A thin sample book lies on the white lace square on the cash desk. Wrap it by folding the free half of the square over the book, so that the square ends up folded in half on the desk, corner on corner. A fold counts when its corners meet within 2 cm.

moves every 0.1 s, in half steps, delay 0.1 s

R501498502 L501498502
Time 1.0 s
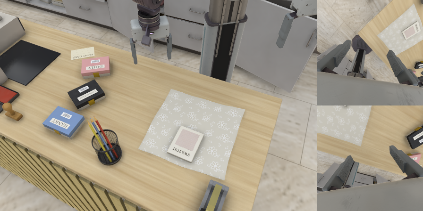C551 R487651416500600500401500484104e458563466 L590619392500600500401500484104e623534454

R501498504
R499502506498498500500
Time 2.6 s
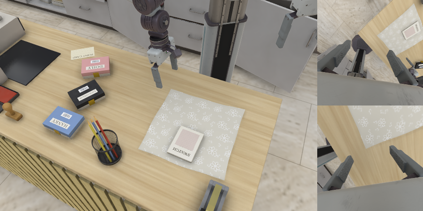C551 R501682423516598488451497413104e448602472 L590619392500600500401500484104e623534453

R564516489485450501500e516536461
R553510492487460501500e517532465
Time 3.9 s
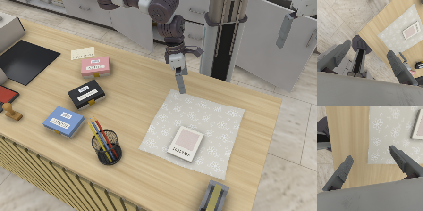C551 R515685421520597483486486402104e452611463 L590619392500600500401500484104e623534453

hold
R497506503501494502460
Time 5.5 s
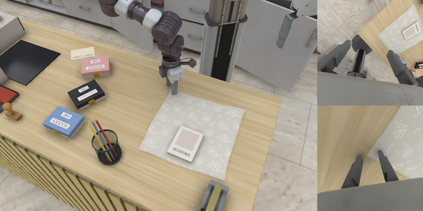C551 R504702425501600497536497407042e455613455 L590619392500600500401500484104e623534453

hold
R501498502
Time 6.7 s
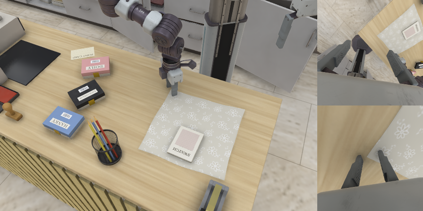C551 R504704425501600497536497407042e455614455 L590619392500600500401500484104e623534453

hold
R505502497500500500460
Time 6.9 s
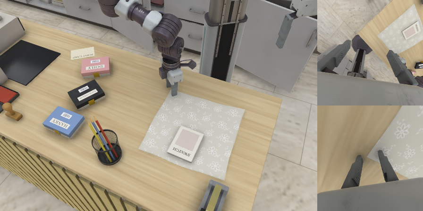C551 R504704425501600497536497407042e455614455 L590619392500600500401500484104e623534453

R506508491500500500460
R510510484500500500460
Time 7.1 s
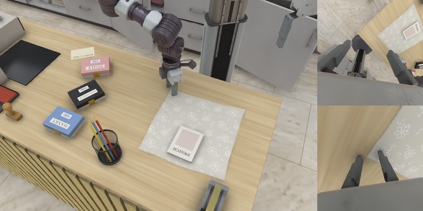C551 R504704425501600497536497407042e455614455 L590619392500600500401500484104e623534453

R511512482500500500463
R510510484e511504482
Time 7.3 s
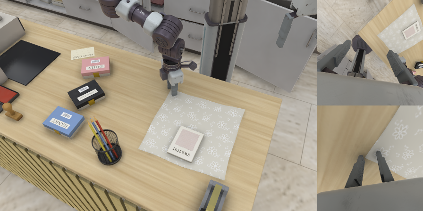C551 R504704423501600497536497407028e456614453 L590619393500600500401500484104e623534453

R508510485e508498483
hold
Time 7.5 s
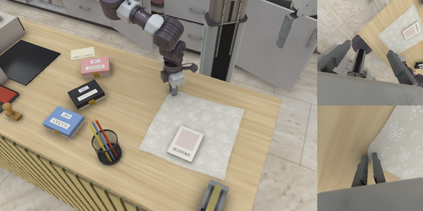C551 R505705422501600497536497407014e457615452 L590619392500600500401500484104e623534453

hold
R504504501
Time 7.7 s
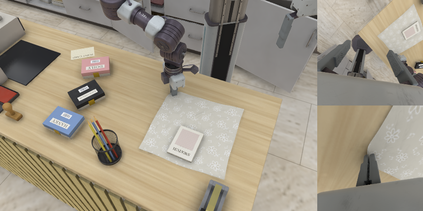C551 R505705420501600497536497407002e458614451 L590619392500600500401500484104e623534453

hold
hold
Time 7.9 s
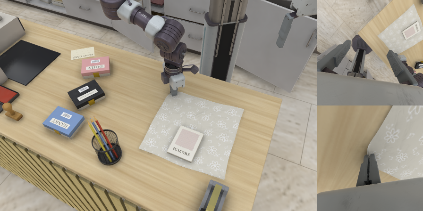C551 R505705420501600497536497407002e458614451 L590619393500600500401500484104e623534453

hold
hold
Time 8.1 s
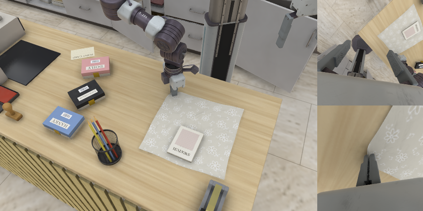C551 R506705420501600497536497407002e458614450 L590619392500600500401500484104e623534453

R504486491500508500500
R507464479500518500500e509480480
R511442464502530500500e514462466
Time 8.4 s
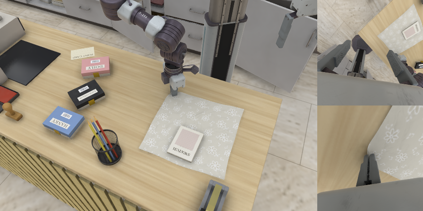C551 R506705420501600497535497406002e458614450 L590619392500600500401500484104e623534453

R510432457502538500500e520456462
R507434454501542502500e519456465
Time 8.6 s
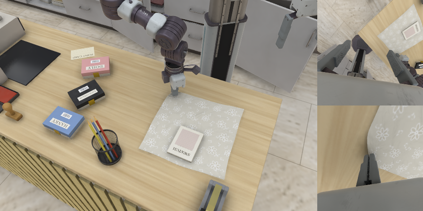C551 R506700416501600498526498403002e459611447 L590619392500600500401500484104e623534453

R501442455500542502500e518456469
R494450455499542504500e517452471
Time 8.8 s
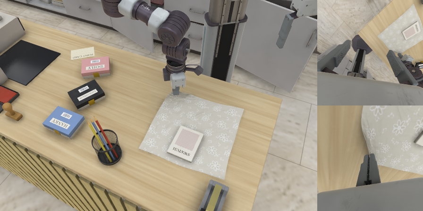C551 R507693411500600498512498401002e461606444 L590619392500600500401500484104e623534453

R492456455497542503500e518456476
R490462456497542503500e515456479
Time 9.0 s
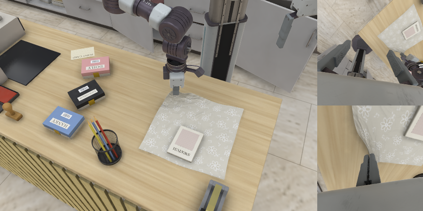C551 R507689407499600498498498400002e462602442 L590619392500600500401500484104e623534454

R489470458495542503500e517462481
R486474457495542503500e516460483
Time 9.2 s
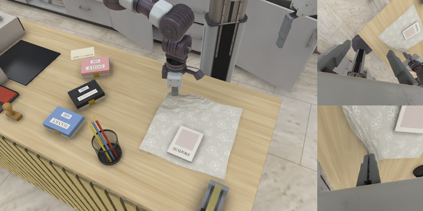C551 R505685402498600498483497401002e464597440 L590619392500600500401500484104e623534454

R484478457493542502500e516460485
R481482458493540502500e518464484
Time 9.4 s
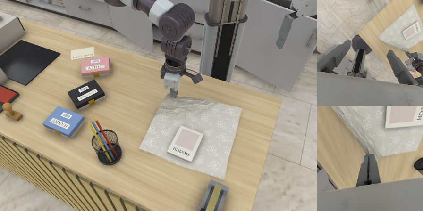C551 R504682398497600496469496405002e465593438 L590619392500600500401500484104e623534454

R479484458493542502500e518472484
R477488458494542501500e516482485
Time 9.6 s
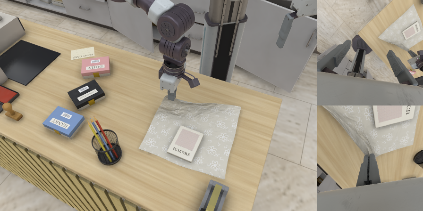C551 R502681393495600495456493410002e467589437 L590619392500600500401500484104e623534454

R475492459494542501500
R473496459492540500500
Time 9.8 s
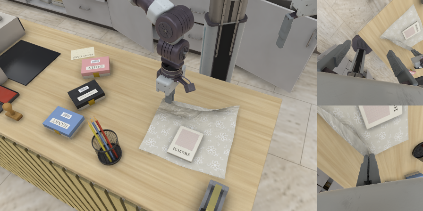C551 R500679389494600494443492418002e468587436 L590619392500600500401500484104e623534453

R469500458491542502500
R467506457491542502500
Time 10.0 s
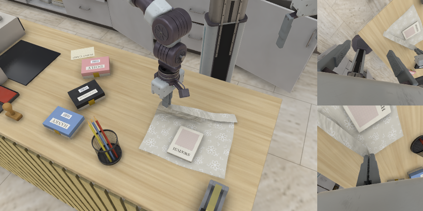C551 R498679385494600493435491425002e469587435 L590619392500600500401500484104e623534453

R465510457491540502500
R463520458492540500500
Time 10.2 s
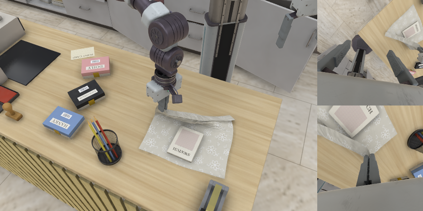C551 R493680380492599491423488438002e470588434 L590619392500600500401500484104e623534453

R463528458492542500500
R461542456490542498500
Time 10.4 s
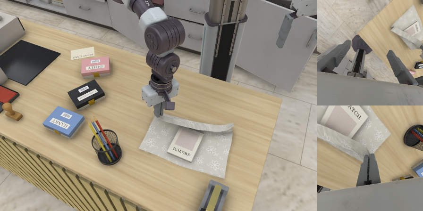C551 R490682375490599490415487449002e471589432 L590619392500600500401500484104e623534453

R462554454490540498500
R463568456492538498500
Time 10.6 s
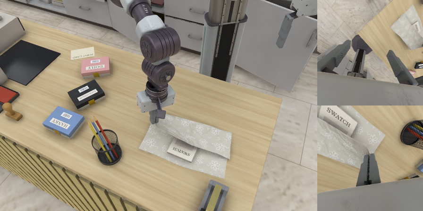C551 R486686371489599489408486463002e473592430 L590619392500600500401500484104e623534453

R466572461494534499500
R474564471494526499500
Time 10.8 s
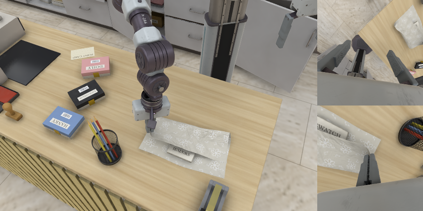C551 R482692366489599488404486475002e475596428 L590619392500600500401500484104e623534453

R484546482496518499500
R494524492
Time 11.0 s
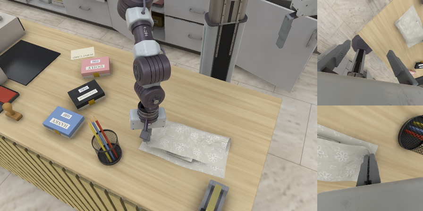C551 R479700362488599488402487485002e479601425 L590619392500600500401500484104e623534454

R498508500498504500500
R501498502
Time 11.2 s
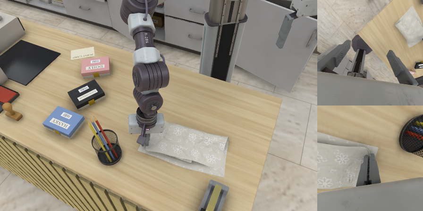C551 R478703361488599488401487489002e480604424 L590619392500600500401500484104e623534454

hold
hold
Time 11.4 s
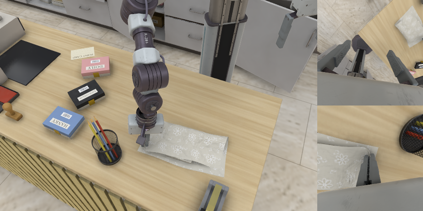C551 R477703361488599487401487490002e480604424 L590619392500600500401500484104e623534454

hold
R494488499500500500540
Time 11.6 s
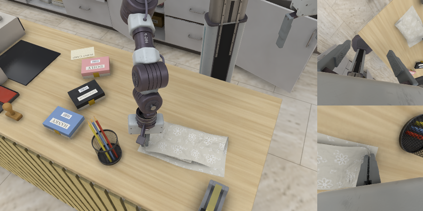C551 R477703361488599487401487490002e480604424 L590619392500600500401500484104e623534454

R486480497500498500540
R483470494500498500540
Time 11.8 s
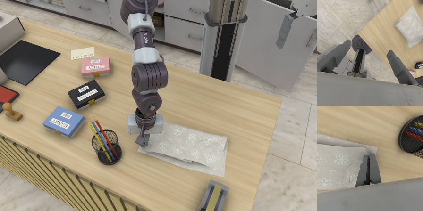C551 R477702360488599487401487490007e480604424 L590619392500600500401500484104e623534454

R491462496500496502540
R514446495500490502500
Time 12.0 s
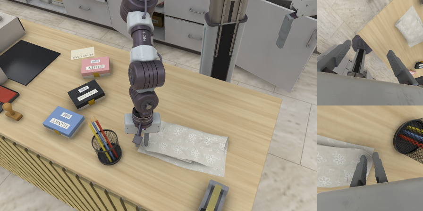C551 R475699359489599487401487489023e480603424 L590619392500600500401500484104e623534454

R541436491500484500500
R578446484499480496500
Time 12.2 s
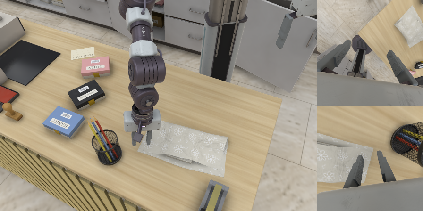C551 R476694359489598487402487485041e480600424 L590619392500600500401500484104e623534454

R607470474496478493500e537482476
R622492470494476492500
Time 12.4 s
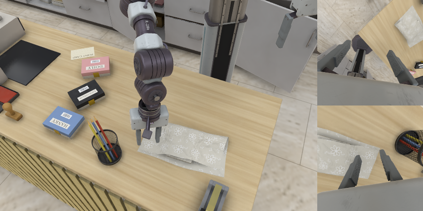C551 R482690357491599486403488480050e481597423 L590619392500600500401500484104e623534454

R623504466494474492500
R622514462494472492500
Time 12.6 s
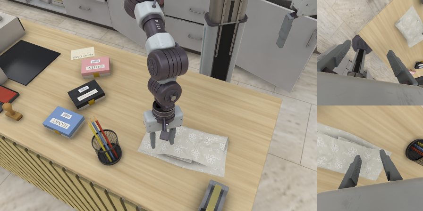C551 R497689353495598482405490470050e484596421 L590619392500600500401500484104e623534453

R617522460493472494500
R607530464491474494500
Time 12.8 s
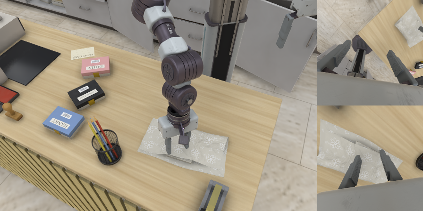C551 R508691349499598480408492461050e490597418 L590619392500600500401500484104e623534453

R594538469491476496500
R565540479495482497500
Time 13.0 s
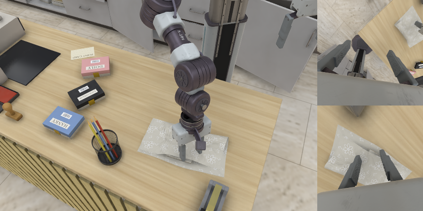C551 R516693346502598479411492455050e495600415 L590619392500600500401500484104e623534454

R538536489497490497500
R515524497498496500500
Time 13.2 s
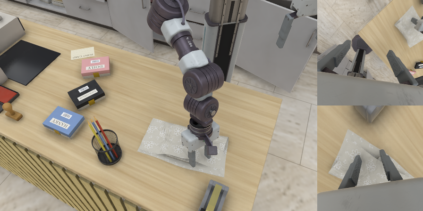C551 R525699343505597477415492449050e500603413 L590619392500600500401500484104e623534454

R505508503498498500500
R501498504
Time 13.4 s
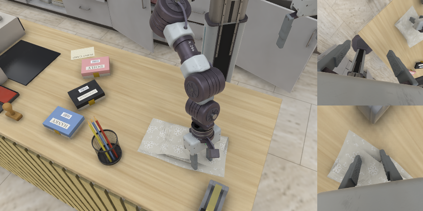C551 R526701342506597476415492448050e502605412 L590619392500600500401500484104e623534454

hold
hold
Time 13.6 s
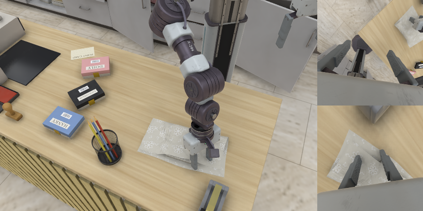C551 R526701342506597476415492447050e502605412 L590619392500600500401500484104e623534454

R501500502
R501504502
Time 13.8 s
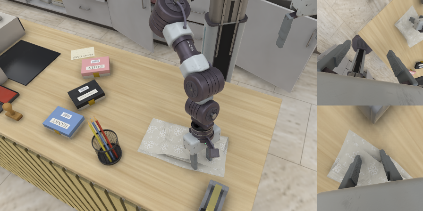C551 R526701342506597476415492447050e502605412 L590619392500600500401500484104e623534454

R501508504
R501510504
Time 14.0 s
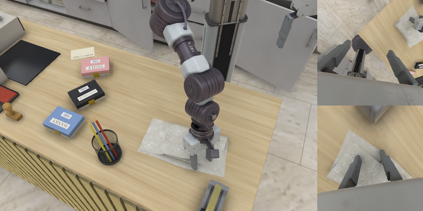C551 R526702342506597476415492448050e502606412 L590619392500600500401500484104e623534454

R501496504
hold
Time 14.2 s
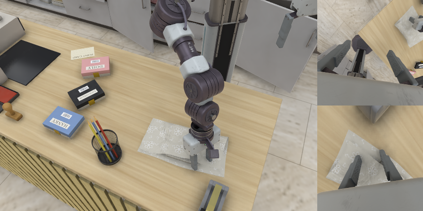C551 R526702342506597476415493448050e502606412 L590619393500600500401500484104e623534454

R501498502
hold
